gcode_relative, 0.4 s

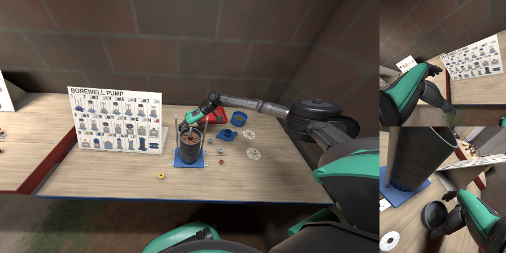R 561 -217 791, 11 0 -99, 10 99 1, 94, tips 15 -9 124, 23 98 125, 6 103 126, -10 40 66, -21 39 59. L 426 247 1210, 0 0 -100, -100 0 0, 96, tips 15 12 123, 21 -106 124, 4 -106 125, -13 -107 122, -28 -104 102. Base. Head -20 40. Camera 129 -29 1307, 64 -26 -72, -34 -94 4

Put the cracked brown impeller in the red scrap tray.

T1 G91 G1 X-2.5 Y0.7 Z75.5 A-0.1 B0.1 C-16.5 S57.4
T1 M100 (thumb) 0.2 14.4 0.5
T1 M100 (index) 0.4 -14.8 0.3
T1 M100 (middle) 0.0 -15.1 0.0
